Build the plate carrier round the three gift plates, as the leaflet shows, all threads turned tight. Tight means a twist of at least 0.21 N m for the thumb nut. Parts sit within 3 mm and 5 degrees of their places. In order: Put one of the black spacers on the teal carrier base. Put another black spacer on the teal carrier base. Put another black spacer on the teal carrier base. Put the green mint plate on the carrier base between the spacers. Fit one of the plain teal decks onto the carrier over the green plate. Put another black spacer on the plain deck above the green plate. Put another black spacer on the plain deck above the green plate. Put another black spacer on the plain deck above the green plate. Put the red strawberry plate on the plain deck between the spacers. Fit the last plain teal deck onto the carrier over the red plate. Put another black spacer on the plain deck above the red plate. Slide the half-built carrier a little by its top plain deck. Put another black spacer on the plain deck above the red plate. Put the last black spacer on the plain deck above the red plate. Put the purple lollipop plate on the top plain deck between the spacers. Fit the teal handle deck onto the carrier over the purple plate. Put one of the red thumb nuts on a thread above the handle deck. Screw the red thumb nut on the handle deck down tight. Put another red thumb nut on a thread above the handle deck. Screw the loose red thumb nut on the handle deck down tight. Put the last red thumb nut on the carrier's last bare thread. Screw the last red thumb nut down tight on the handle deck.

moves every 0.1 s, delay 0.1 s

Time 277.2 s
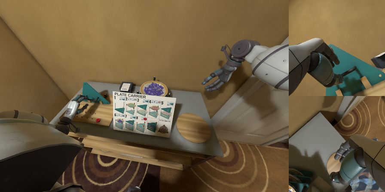C545 R605599376429570491570571505044t522526653i530590654m506590654e647546266 L384639375515547587492588453036t522470654i529414655m506414654e335538281 E522546

hold
L501503504t500495500i500505500m500503500
L502505508i500506500m500505500
L503507512499500501500m500505500
L503508515t500496499i500503499m500501500
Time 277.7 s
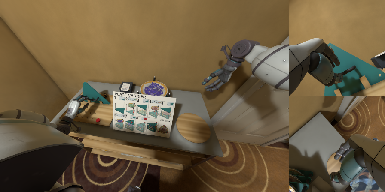C545 R605599376429570491570571505044t522526653i530590654m506590654e648546267 L384641377515548587492588453027t522466654i529419655m506418654e336539282 E522546

L503509516t499499500i500501500m500501500
L503509516m500501500
L501507513
L502505509
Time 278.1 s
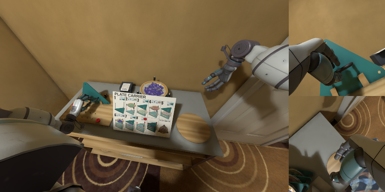C545 R605599376429570491570571504044t522526653i530590654m506590654e648546266 L386644384515548586491588453024t521464654i529420655m506419654e338543287 E522546

L500503504
hold
hold
hold
Lt500497500i501503500m500502500
